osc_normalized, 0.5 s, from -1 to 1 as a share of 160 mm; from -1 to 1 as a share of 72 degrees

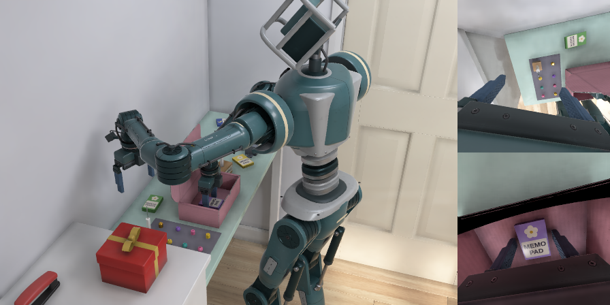R 333 150 19, 0 0 -100, 40 -92 0, 71. L 353 452 253, 0 0 -100, 0 -100 0, 110. Base. Camera -817 1281 1222, 58 -62 -53, -73 -68 0

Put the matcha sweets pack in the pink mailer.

[0.000, 0.001, 0.265, 0.000, 0.000, 0.000, -0.29, 0.111, -0.285, 0.147, 0.000, -0.001, 0.070, -0.85, 0.000, 0.000, 0.000]
